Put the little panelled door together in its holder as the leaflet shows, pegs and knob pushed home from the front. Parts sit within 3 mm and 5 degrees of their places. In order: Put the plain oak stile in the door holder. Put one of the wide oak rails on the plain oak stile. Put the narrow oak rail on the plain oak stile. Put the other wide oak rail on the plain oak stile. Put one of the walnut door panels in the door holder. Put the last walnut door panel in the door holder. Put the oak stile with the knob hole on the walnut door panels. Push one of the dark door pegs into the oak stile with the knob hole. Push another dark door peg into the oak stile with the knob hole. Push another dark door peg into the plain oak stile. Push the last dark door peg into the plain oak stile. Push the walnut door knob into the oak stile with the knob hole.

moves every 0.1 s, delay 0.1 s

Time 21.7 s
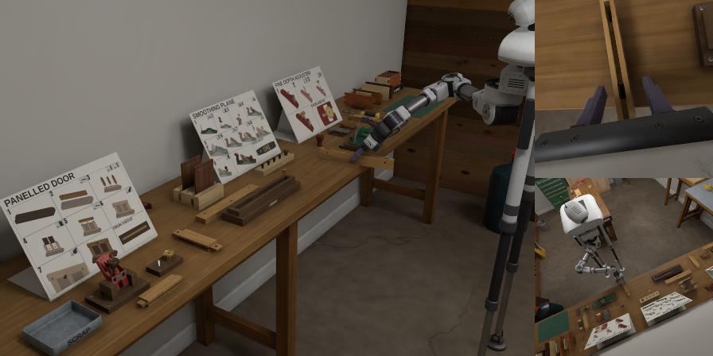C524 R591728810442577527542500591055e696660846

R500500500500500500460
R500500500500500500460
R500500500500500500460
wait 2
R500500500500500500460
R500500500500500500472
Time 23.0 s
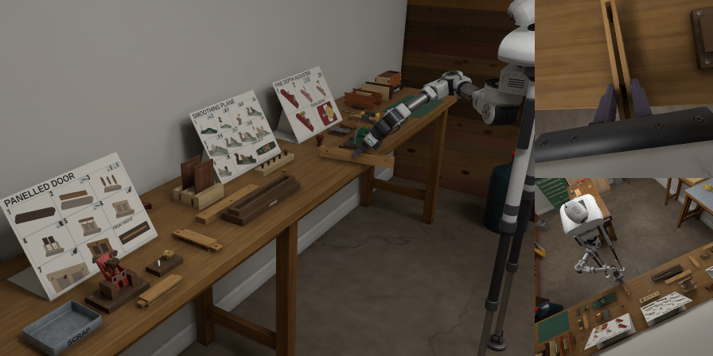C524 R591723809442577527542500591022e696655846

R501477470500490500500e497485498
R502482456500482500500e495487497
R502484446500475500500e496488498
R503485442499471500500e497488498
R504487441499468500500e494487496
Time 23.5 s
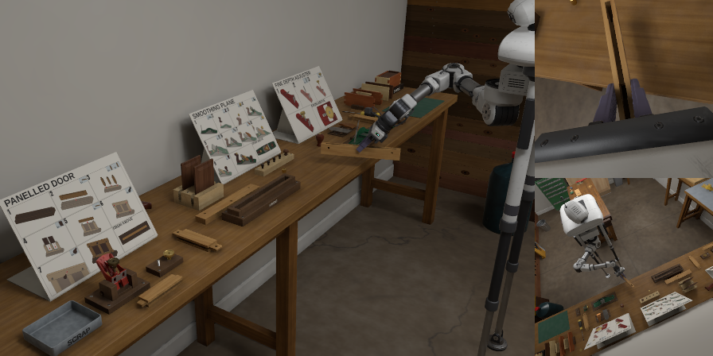C524 R592712788437577508512500599022e694647844

R504489442500467501500e492486496
R505491443499467501500e488488494
R505493443499467500500e484487493
R506495441500467500500
R507497439500467500500
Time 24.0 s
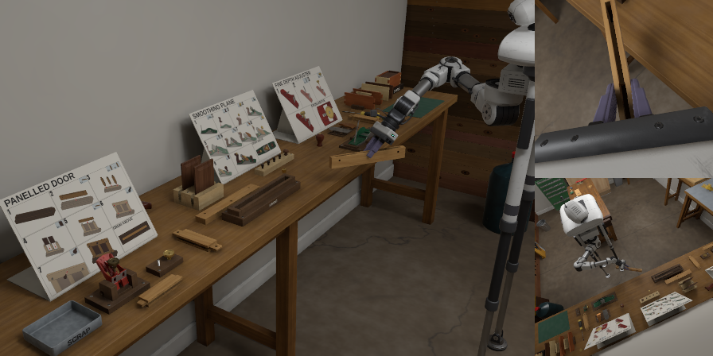C524 R596707756444577469452500588022e685640841

R507498442499471500500
R506499447499476500500
R505499457499483500500
R503499470500489500500
R502499484500494500500
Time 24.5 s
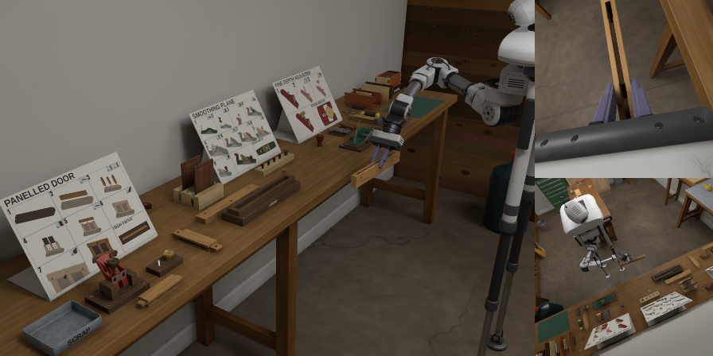C524 R600707729463577448419500558022e669642834

R501499494
hold
hold
B501500500
B508502500
B520505500
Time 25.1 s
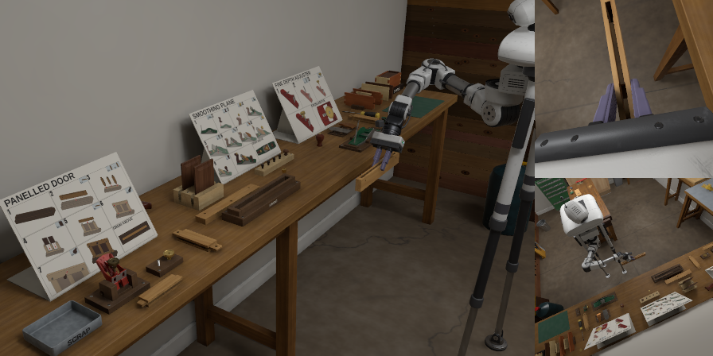C524 R601707727464577447417500556022e667642834

B532508500
B543510500
B551513501
B557514501
B561515500
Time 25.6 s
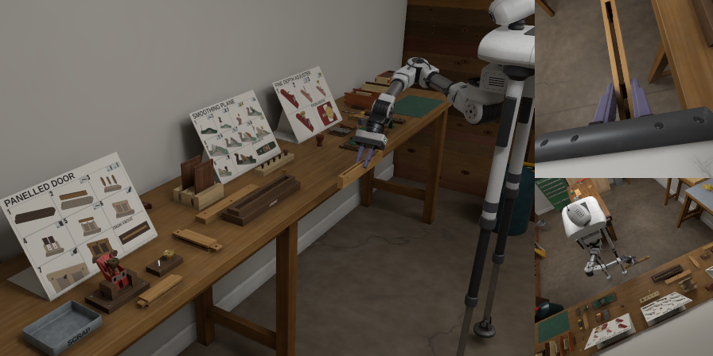C524 R580707734464577447417500556022e644642842

B562515500
B560515500
B555514500
B549512500
B541510501
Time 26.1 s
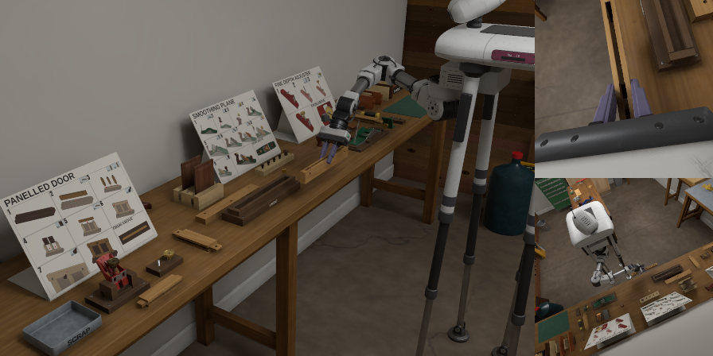C524 R548707745465577447417500556022e614642853

B530507501
B518504500
hold
hold
hold
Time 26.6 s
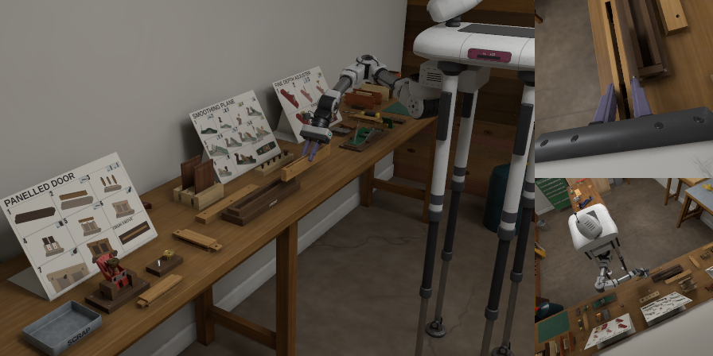C524 R538707749465577446417500555022e605642856

hold
hold
hold
hold
R492500492
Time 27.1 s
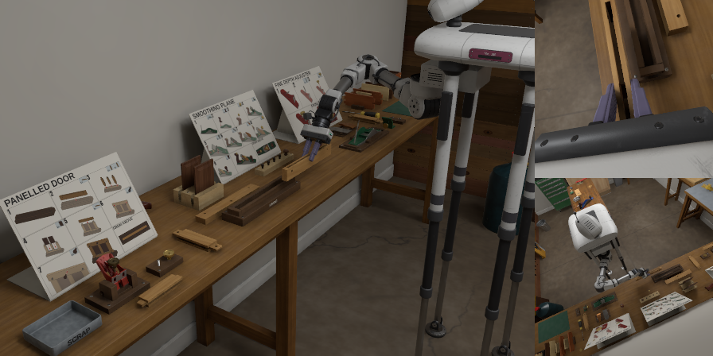C524 R538707749465577447417500555022e605642856

R482501484
R473502475
R467501470499500500500
R464501467
R462502466
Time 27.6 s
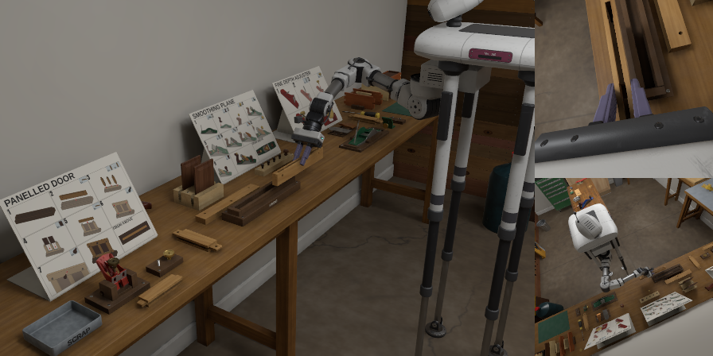C524 R525708737465577446417501555022e589646844

R462502464499499500500
R462501464
R463501467
R467501470
R473502477
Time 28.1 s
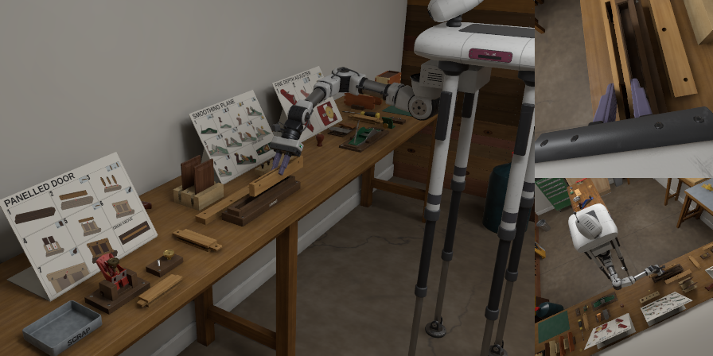C524 R505710718466577445416502554022e572651824

R480503484
R486506492
R490508498499500500500
R495506500
hold
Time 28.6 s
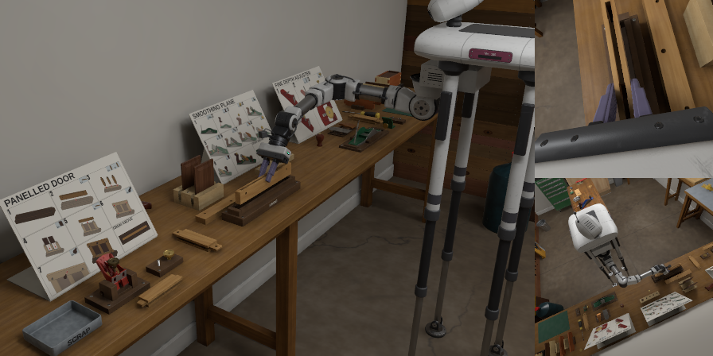C524 R497713712467576445416503554022e569656818

hold
hold
R500500501
R499501501
R498501502
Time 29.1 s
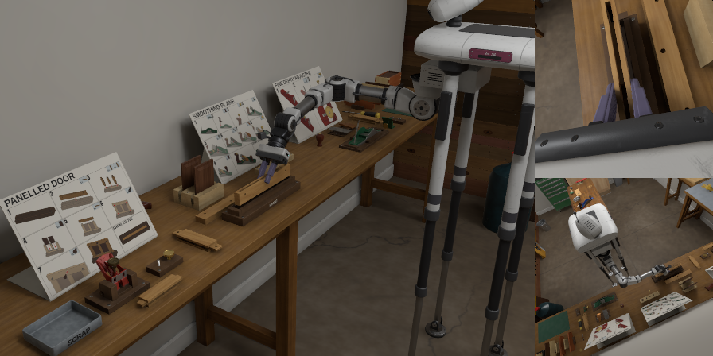C524 R497714712466576445416502554022e569656818

R497501502
R497502502
R499503501
R500504501
R500505500
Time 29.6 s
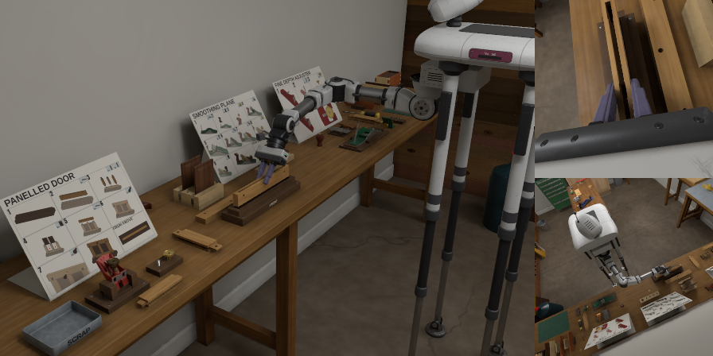C524 R496715713466576445416502554022e568657818

R500505500
R501505500
R500504500
R500505500
R500506500
